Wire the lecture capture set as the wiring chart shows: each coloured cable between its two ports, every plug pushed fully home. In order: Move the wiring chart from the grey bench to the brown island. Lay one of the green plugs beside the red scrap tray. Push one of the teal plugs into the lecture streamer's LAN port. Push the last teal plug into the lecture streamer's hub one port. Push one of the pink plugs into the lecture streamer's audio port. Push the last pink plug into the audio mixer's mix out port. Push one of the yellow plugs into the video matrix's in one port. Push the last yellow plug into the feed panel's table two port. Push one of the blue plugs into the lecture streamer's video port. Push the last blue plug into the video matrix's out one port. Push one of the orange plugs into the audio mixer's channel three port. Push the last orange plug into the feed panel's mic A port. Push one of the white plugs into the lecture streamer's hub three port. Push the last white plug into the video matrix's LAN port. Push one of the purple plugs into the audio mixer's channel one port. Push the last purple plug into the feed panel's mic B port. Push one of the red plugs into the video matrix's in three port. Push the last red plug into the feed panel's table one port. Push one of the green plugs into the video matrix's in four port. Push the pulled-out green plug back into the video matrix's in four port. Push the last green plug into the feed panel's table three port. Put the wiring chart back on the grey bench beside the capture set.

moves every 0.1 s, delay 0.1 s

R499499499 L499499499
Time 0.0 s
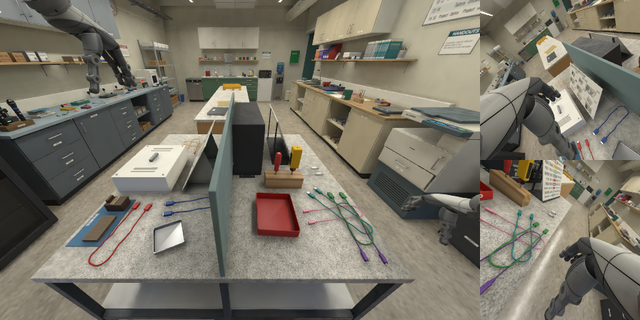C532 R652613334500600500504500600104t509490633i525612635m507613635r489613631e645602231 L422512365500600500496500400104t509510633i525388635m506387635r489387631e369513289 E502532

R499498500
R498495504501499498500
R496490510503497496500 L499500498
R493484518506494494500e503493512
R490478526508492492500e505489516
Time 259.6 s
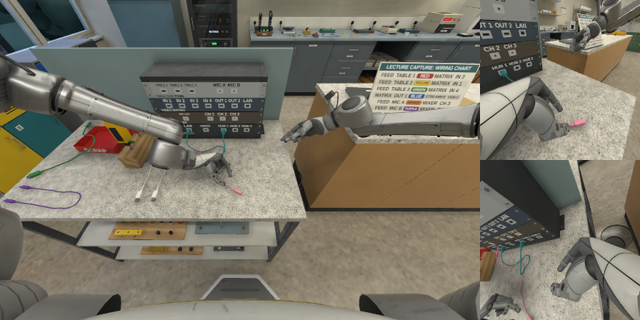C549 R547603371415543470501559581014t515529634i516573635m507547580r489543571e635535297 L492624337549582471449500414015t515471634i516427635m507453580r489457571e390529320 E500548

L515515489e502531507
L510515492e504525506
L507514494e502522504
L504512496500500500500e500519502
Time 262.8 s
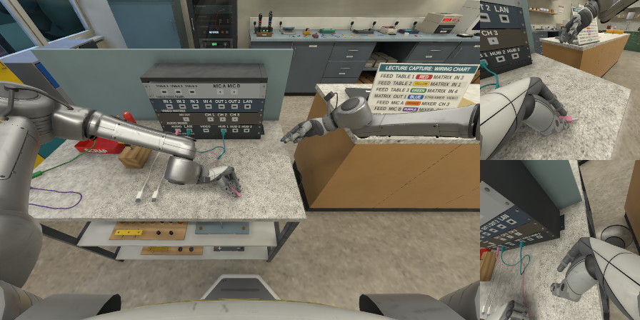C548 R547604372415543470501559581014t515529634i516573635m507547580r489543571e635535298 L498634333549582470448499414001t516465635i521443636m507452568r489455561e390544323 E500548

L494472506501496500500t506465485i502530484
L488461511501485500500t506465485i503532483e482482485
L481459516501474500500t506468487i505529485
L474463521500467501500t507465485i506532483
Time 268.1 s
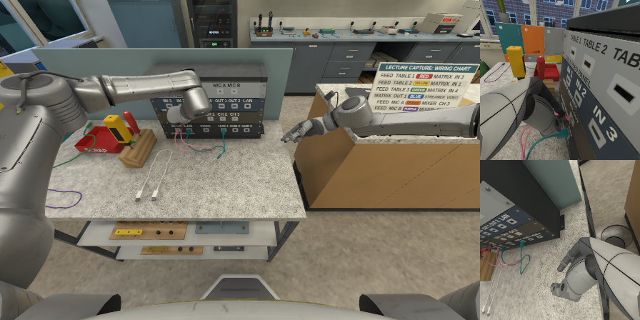C548 R547603372415543470501559581014t515529634i516573635m507547580r489543571e635535298 L439604407497578562600500506000t516463635i518442636m507452567r489453560e401542329 E500548

L499501506t504466485
L499498504t504466485
L499499504t504466485
L498500504t504466485
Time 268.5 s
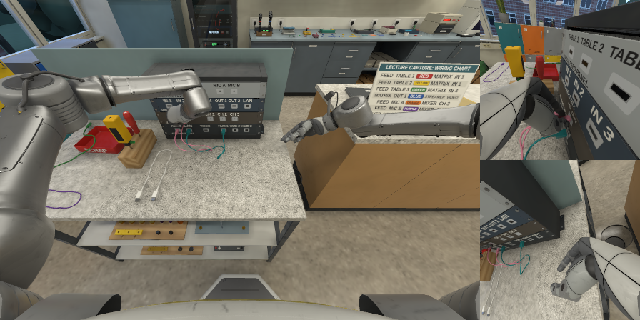C548 R547603372415543470501559581014t515529634i516573635m507547580r489543571e635535298 L439604408497578562600500506000t516463635i518442636m507452567r489453560e401542329 E500548

Lt504466485
L499500504t504466485
Lt504466485
Lt504466485
Lt504466485
Lt504466485
R500497499 Lt503474490i505525488
R504484498 L499499502t501491498i502509497
R510468495502501499500e505478487 L499499501t500501500i500499500
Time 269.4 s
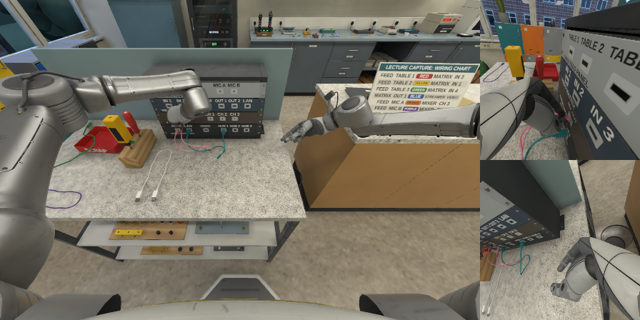C548 R548602371415543470501559581014t515529634i516573635m507547580r489543571e635533297 L439604408497578562600500506000t516463635i517441636m507452567r489453560e401542329 E500548

R519455491506504497500e511467473
R527448486509507496500 L499497498t500501500
R532445483511508494500 L499485487500501500500i500500499
R535444482511508493500 L497470476500503500500t500502499i500498499
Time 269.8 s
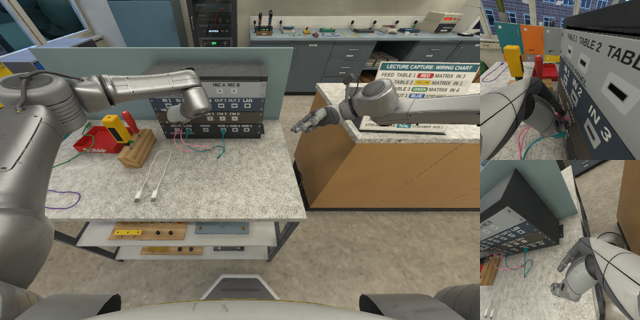C549 R555587368415548478508553585014t515529634i516573635m507547580r489543571e640522285 L439603407497578563600499506004t516466635i517439636m507452567r489453560e401542328 E500548

R536445481511508492500 L491457467500509500500t499505499i499492499m500501503r500502503
R536447481510508492500 L485451463500515500500t499506499i499489500m500501504r500503506
R535447481510509491500 L479448462500519500500t500503500i499492500m500501509r500503507
R535447482510509491500 L475447462500520500500m500500506r500501506
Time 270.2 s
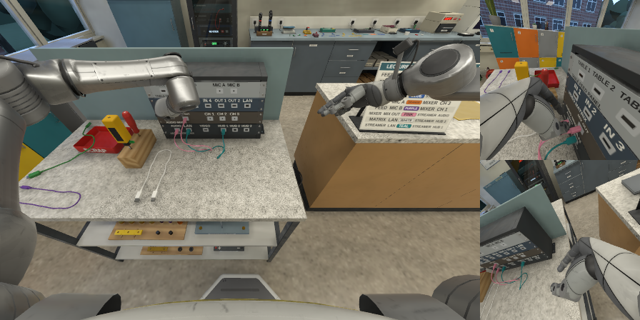C549 R570565362419558498524537590014t515529634i516573635m507547580r489543571e646514263 L436588396504577563600500494010t515470634i517433635m507452570r489455563e388531320 E500548

R536448482509509490500 L472447463500520500500t500498500m500500503r500501505
R537449483508510489500 L471447464500520500500m500500502r500500503
R537449483508511489500 L470448465500520499500m500500502r500500502
R536449483508511489500 L469448466500520499500
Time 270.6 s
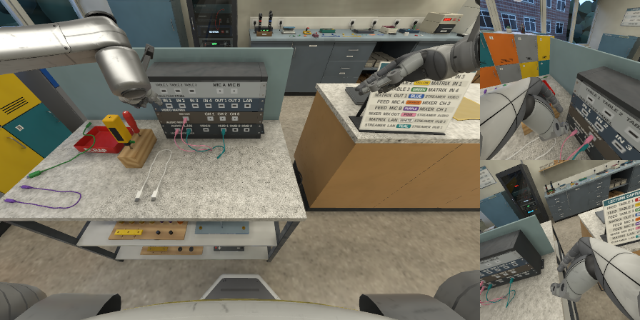C548 R588542355430569520543518589014t515529634i516573635m507547580r489543571e650516242 L425564380524577559593500463012t515469634i517429635m507453576r489457571e364517289 E500548

R534452483507510489500 L468448466500521500500m499500502
R532456485505509489500 L467447466500521500500m499500502
R528462487503507492500 L467447467500521499500m500500502
R523468490502504495500 L467448468500520499500m500500502
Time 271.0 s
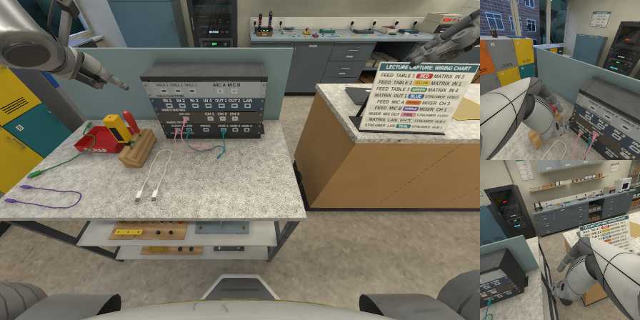C548 R601525349443575534555504583014t515529634i516573635m507547580r489543571e650518237 L414545368537577551581500441011t515469634i517429635m507453578r489456571e355515266 E500548

R514481494 L468450470501519499500
L471453472501518499500
L475460475501513499500
L480467479501508499500
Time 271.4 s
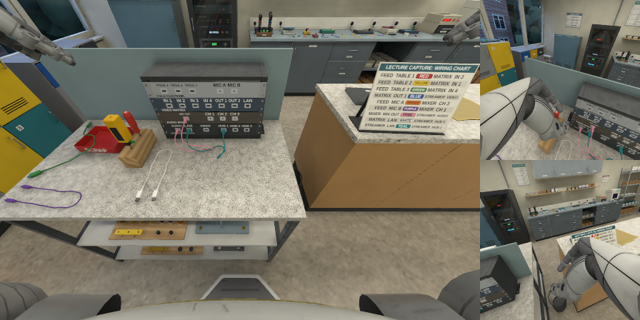C548 R607517347447576537558500581014t515529634i516573635m507547580r489543571e650518236 L402525355550577540562500422011t515469634i517429635m507453580r489456571e352515243 E500548

L488480487
hold
hold
hold
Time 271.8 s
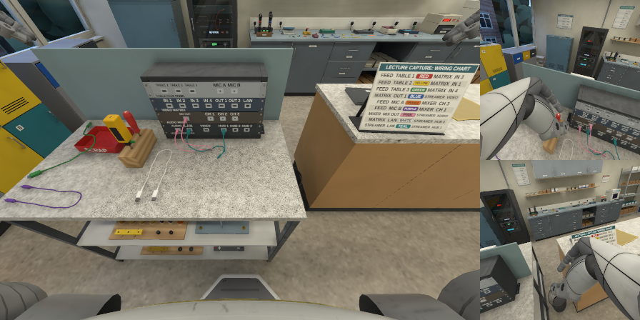C548 R607517347447577537558500581014t515529634i516573635m507547580r489543571e650518236 L397517350553576537557500417011t515469634i517429635m507453580r489456571e352515238 E500548

hold
L500499498
L500499497
hold
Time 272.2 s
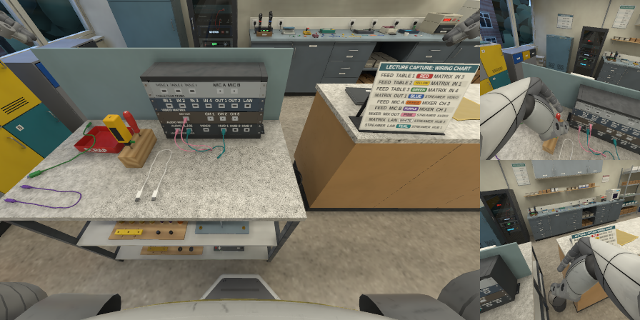C548 R607517347447577537558500581014t515529634i516573635m507547580r489543571e650518236 L397517350553576537557500417011t515469634i517429635m507453580r489456571e352515237 E500548

R500499499
hold
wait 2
B500503500
B500507500
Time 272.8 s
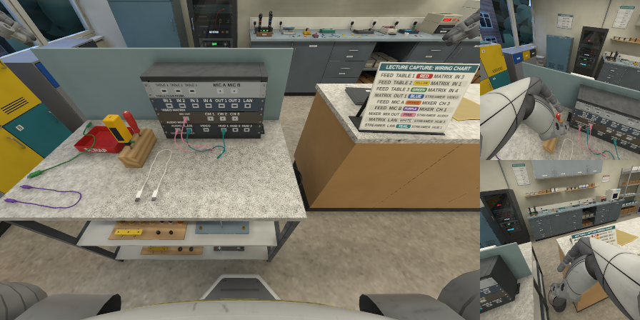C548 R607517347447577537558500581014t515529634i516573635m507547580r489543571e650518236 L397517350553576537557500418011t515469634i517429635m507453580r489456571e351515237 E500548

B499513500
B499518500
B499524500
B499529500
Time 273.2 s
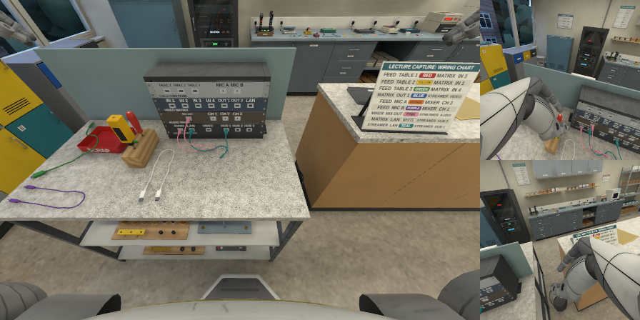C548 R607517347447576537558500581014t515529634i516573635m507547580r489543571e648518236 L397517350553576537557500418011t515469634i517429635m507453580r489456571e350515237 E500548

B499534500
B499539500
B499543500
B498548500
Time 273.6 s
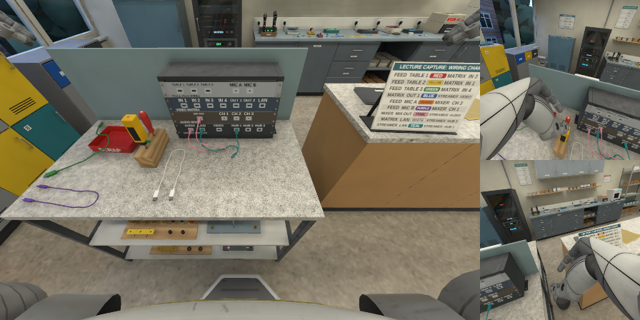C548 R607517347447576537558500581014t515529634i516573635m507547580r489543571e647518236 L397517350553577537557500418011t515469634i517429635m507453580r489456571e349515237 E500548

B498552500
B498556500
B498560500
B497564500
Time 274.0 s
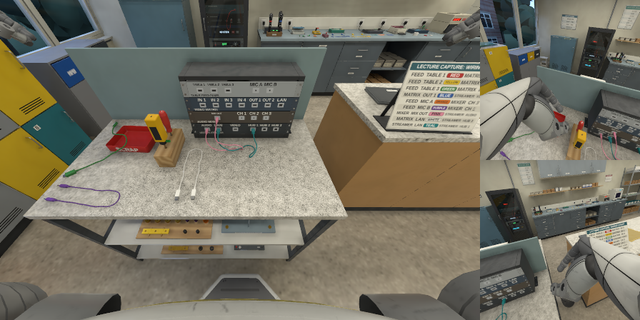C548 R607517347447576537558500581014t515529634i516573635m507547580r489543571e650518236 L397517350553576537557500418011t515469634i517429635m507453580r489456571e351515237 E500548

B497567500
B498569500
B498572500
B497574500
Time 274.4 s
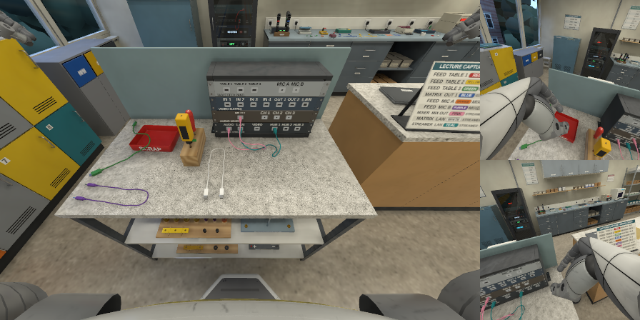C548 R607517347447576537558500581014t515529634i516573635m507547580r489543571e646518236 L397517350553576537557500418011t515469634i517429635m507453580r489456571e348515238 E500548

B497575500
B497576500
B497577500
B497578500
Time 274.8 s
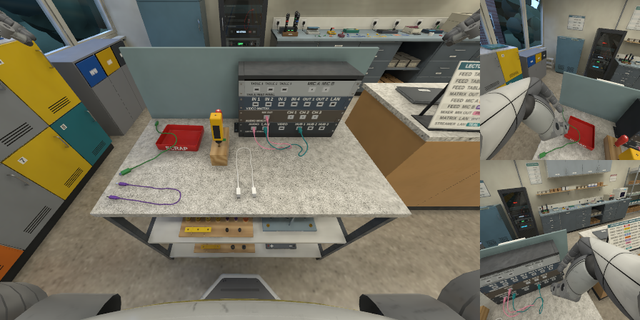C548 R607517347447577537558500581014t515529634i516573635m507547580r489543571e650518236 L397517350553576537557500418011t515469634i517429635m507453580r489456571e352515237 E500548

B498579500
B498578500
B497577500
B497576500
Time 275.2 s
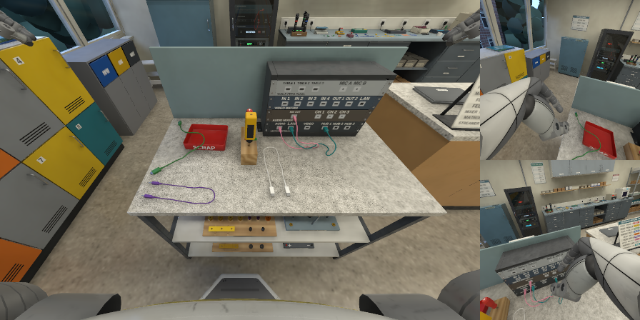C548 R607517347448577537558500581014t515529634i516573635m507547580r489543571e647518236 L397517350553576537557500418011t515469634i517429635m507453580r489456571e348515237 E500548

B497575500
B497573500
B497571500
B498568500
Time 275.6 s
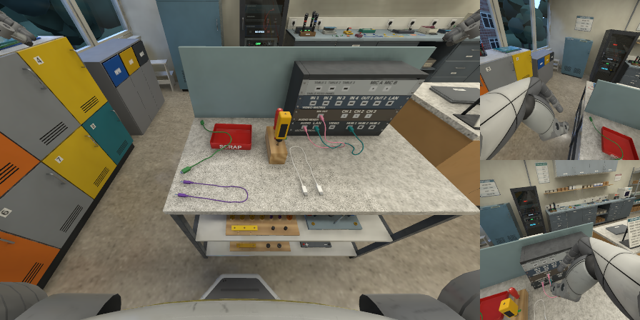C548 R607517347448577537558500581014t515529634i516573635m507547580r489543571e651518236 L397517350553576537557500418011t515469634i517429635m507453580r489456571e352515237 E500548

B498565500
B498562500
B498559500
B498555499
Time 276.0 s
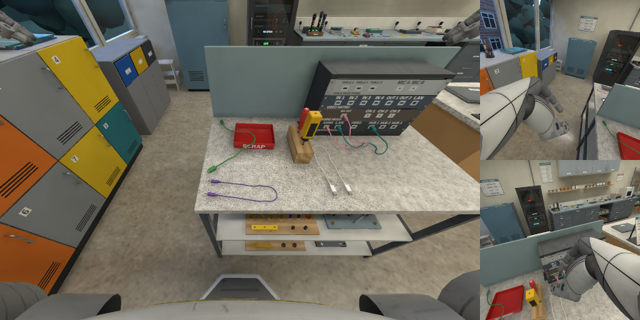C548 R607517347448577537558500581014t515529634i516573635m507547580r489543571e651518236 L397517350553576537556500417011t515469634i517429635m507453580r489456571e352515237 E500548

B498551500
B498547500
B499542500
L502499499 B499537500
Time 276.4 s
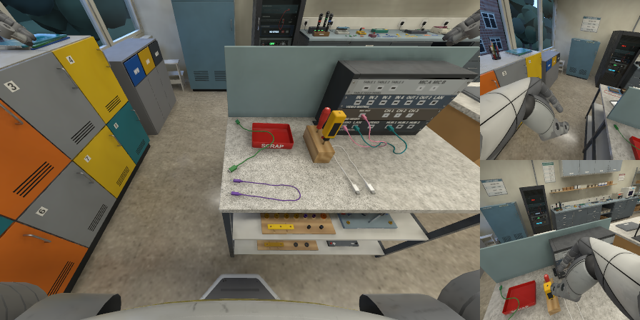C548 R607516347448577537558500581014t515529634i516573635m507547580r489543571e651518236 L397517350553576537556500417011t515469634i517429635m507453580r489456571e352515237 E500548

B499532500
B499527500
B499522500
B499516500
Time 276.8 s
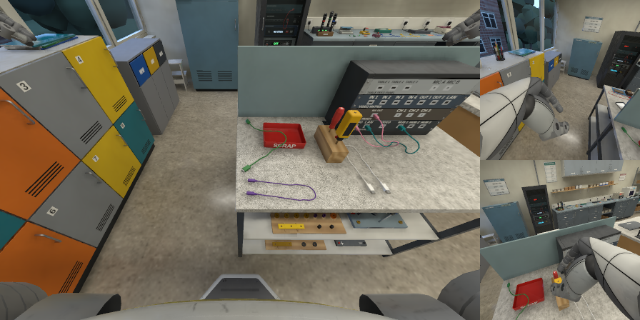C548 R607516347448577537558500581014t515529634i516573635m507547580r489543571e650518236 L397517350553576537556500417011t515469634i517429635m507453580r489456571e351515237 E500548

B499511500
hold
B500503498
B500505492
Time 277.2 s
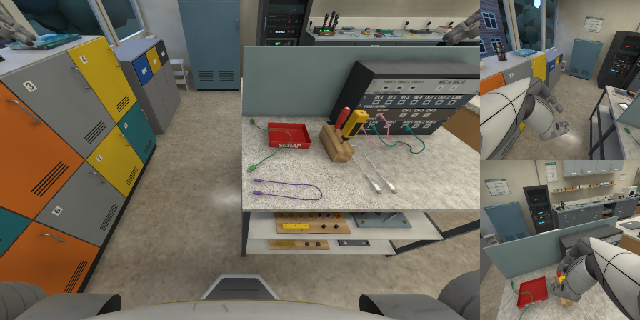C548 R607516347448577537558500581014t515529634i516573635m507547580r489543571e651518236 L397517350553576537556500417011t515469634i517429635m507453580r489456571e352515237 E500548

B500510485
B500515478
B501520472
B501525465
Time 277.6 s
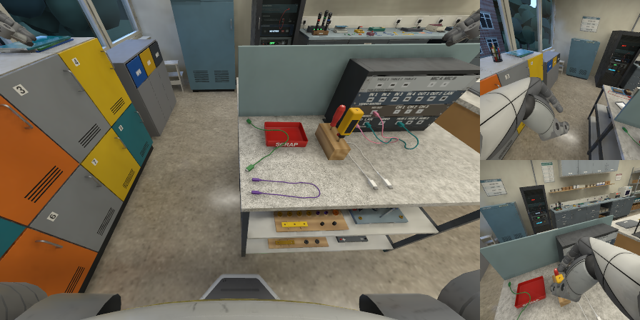C548 R607517347447576537558500581014t515529634i516573635m507547580r489543571e649518234 L397517350553576537557500418011t515469634i517429635m507453580r489456571e350515239 E500548

B501529458
B501533451
B501537445
B501541440
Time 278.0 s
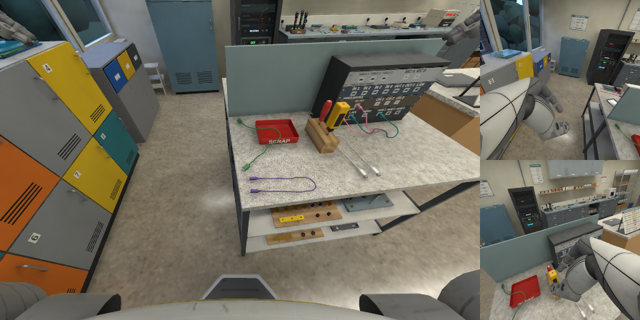C548 R607517347447577537558500581014t515529634i516573635m507547580r489543571e650518236 L397517350553576537557500418011t515469634i517429635m507453580r489456571e352515237 E500548

B502545435
B503548430
B503551425
B503554422
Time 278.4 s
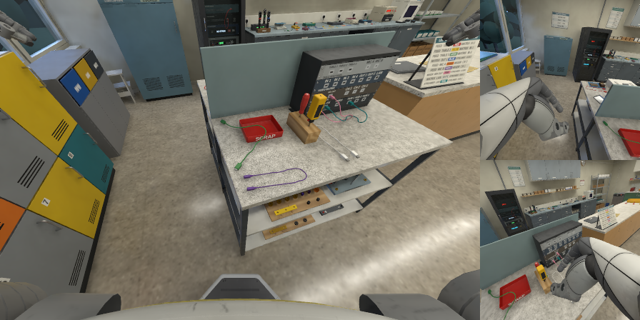C548 R607517347447576537558500581014t515529634i516573635m507547580r489543571e650518236 L397517350553576537557500417011t515469634i517429635m507453580r489456571e351515238 E500548

B503556419
B503558416
B504559414
B504560412
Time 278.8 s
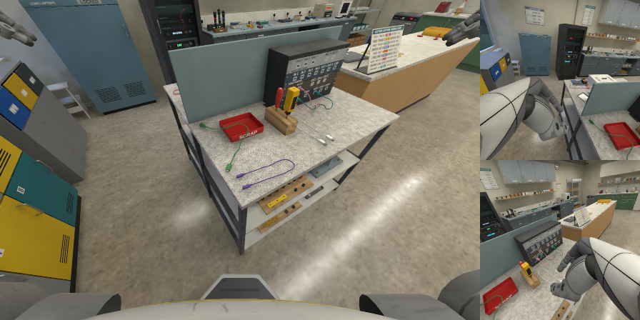C548 R607517347447576537558500581014t515529634i516573635m507547580r489543571e650518236 L397517350553576537557500417011t515469634i517429635m507453580r489456571e352515238 E500548

B504560412
B504561412
B504561412
B504560412
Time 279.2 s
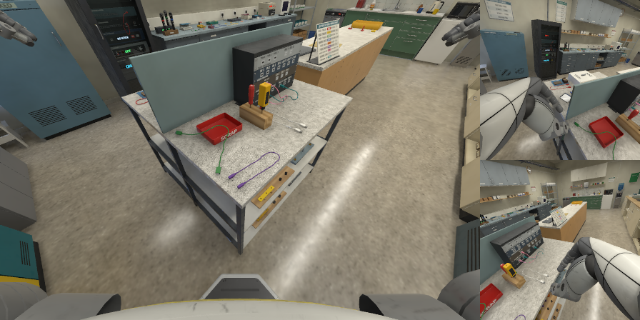C548 R607517347447576537558500581014t515529634i516573635m507547580r489543571e650518236 L397517350553576536556500417011t515469634i517429635m507453580r489456571e352515238 E500548

B504559414
B504558416
B503556419
B503554422
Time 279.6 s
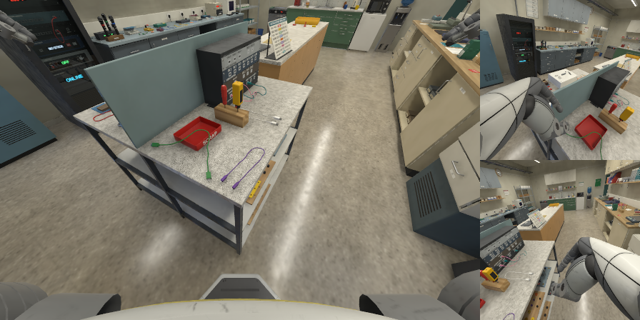C548 R607517347447576537558500581014t515529634i516573635m507547580r489543571e650518236 L397517350553576537556500417011t515469634i517429635m507453580r489456571e352515238 E500548

B503551426
B503548430
B502545435
B502541440
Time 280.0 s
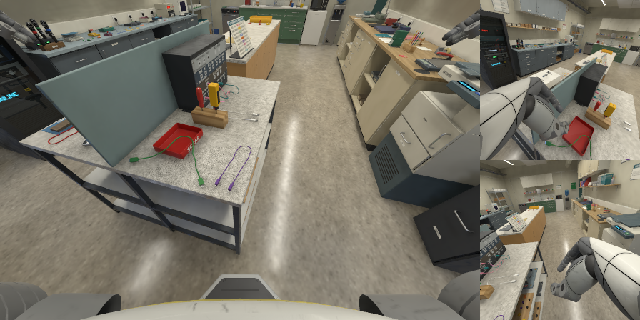C548 R607516347448577537558500581014t515529634i516573635m507547580r489543571e651518236 L397517350553576537556500417011t515469634i517429635m507453580r489456571e352515238 E500548

B501537445
B501534451
B501530457
B501525464
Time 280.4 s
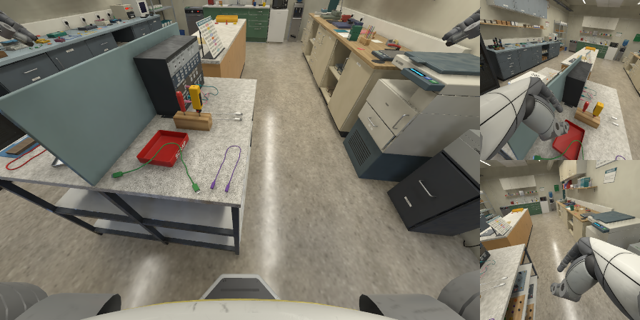C548 R607517347447576537558500581014t515529634i516573635m507547580r489543571e649518234 L397517350553576537556500417011t515469634i517429635m507453580r489456571e351515240 E500548

B500520471
B500515478
B500510485
B500505492
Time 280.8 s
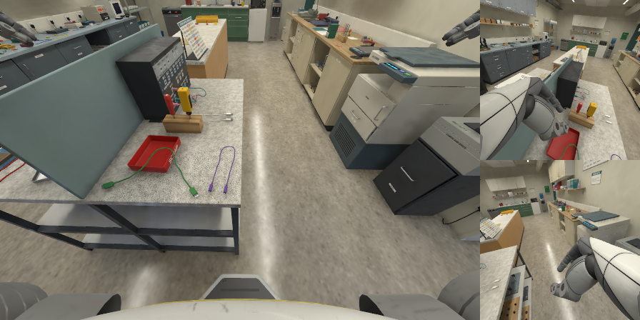C548 R607517347448577537558500581014t515529634i516573635m507547580r489543571e651518236 L397517350553576536556500417011t515469634i517429635m507453580r489456571e352515237 E500548

B500503497
B500504500
B500508501
B500512501
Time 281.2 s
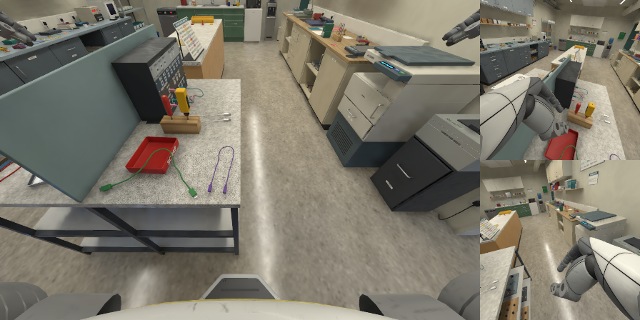C548 R607517347447576537558500581014t515529634i516573635m507547580r489543571e649518236 L397517350553576537557500418011t515469634i517429635m507453580r489456571e351515237 E500548

B500517500
B500522500
B500526500
B500529500
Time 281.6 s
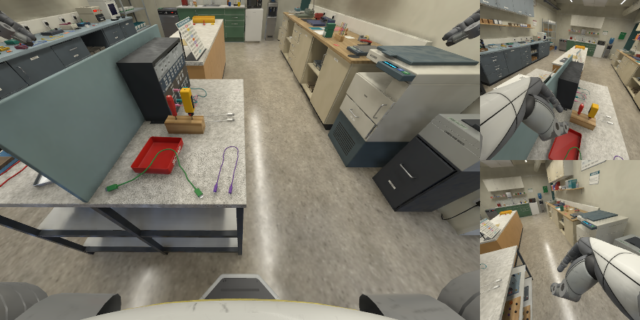C548 R607517347447576537558500581014t515529634i516573635m507547580r489543571e650518236 L397517350553576537557500418011t515469634i517429635m507453580r489456571e351515237 E500548

B500533500
B500537500
B500542500
B500545499
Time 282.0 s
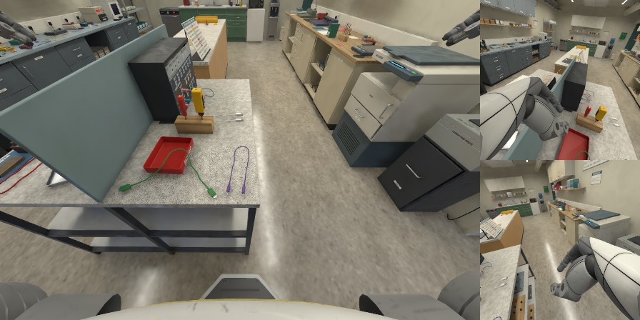C548 R607517347447576537558500581014t515529634i516573635m507547580r489543571e650518236 L397517350553576537557500418011t515469634i517429635m507453580r489456571e351515237 E500548

B500549499
B500552500
B500555500
B500558500
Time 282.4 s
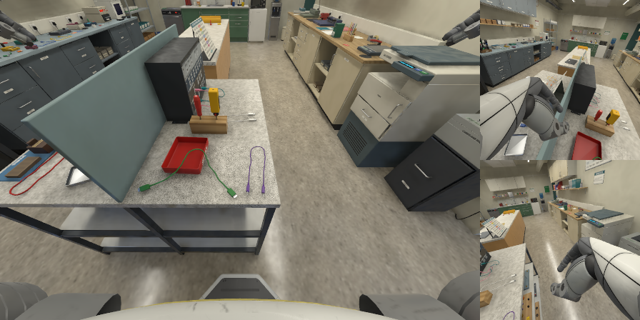C548 R607517347447576537558500581014t515529634i516573635m507547580r489543571e647518236 L397517350553576537557500418011t515469634i517429635m507453580r489456571e349515237 E500548

B500561500
B500564500
B500566499
B500569499
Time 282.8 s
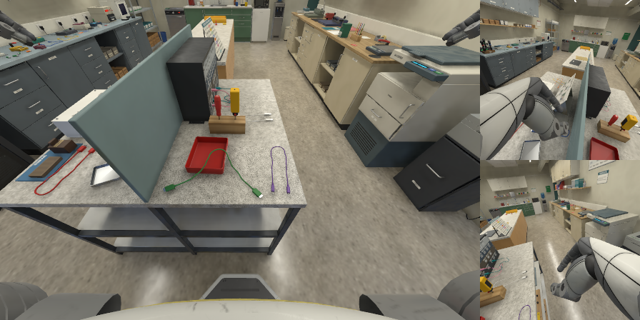C548 R607517347447576537558500581014t515529634i516573635m507547580r489543571e647518236 L397517350553576537557500418011t515469634i517429635m507453580r489456571e348515238 E500548

B500571500
B500573500
B500574500
B500576499
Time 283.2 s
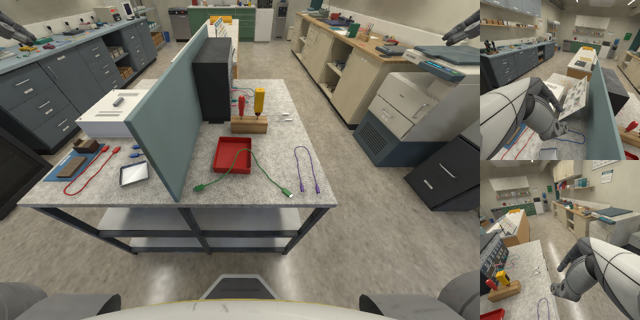C548 R607517347447576537558500581014t515529634i516573635m507547580r489543571e646518236 L397517350553576537557500418011t515469634i517429635m507453580r489456571e348515237 E500548

B500577500
B500577500
B500578500
B500579499
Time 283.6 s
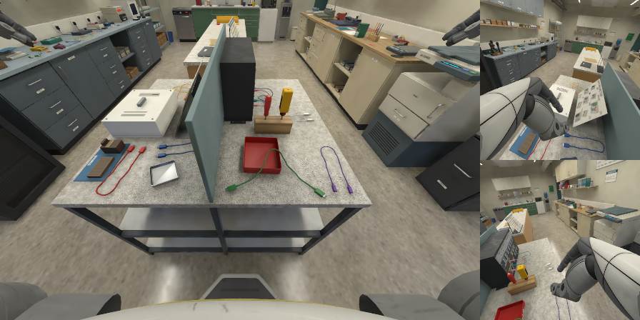C548 R607517347447577537558500581014t515529634i516573635m507547580r489543571e650518236 L397517350553576537557500418011t515469634i517429635m507453580r489456571e352515237 E500548

B500580499
B500580500
B500579500
B500579500
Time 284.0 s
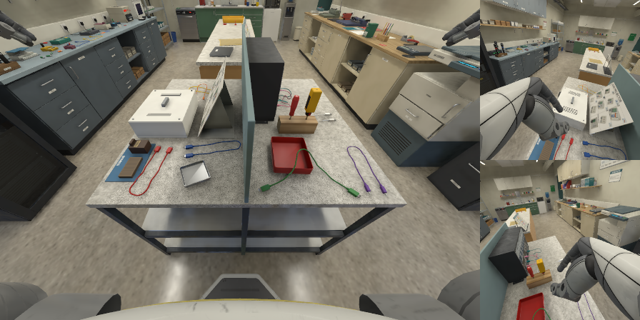C548 R607517347447577537558500581014t515529634i516573635m507547580r489543571e650518236 L397517350553576537557500418011t515469634i517429635m507453580r489456571e352515237 E500548

B500578499
B500577499
B500576500
B500574500
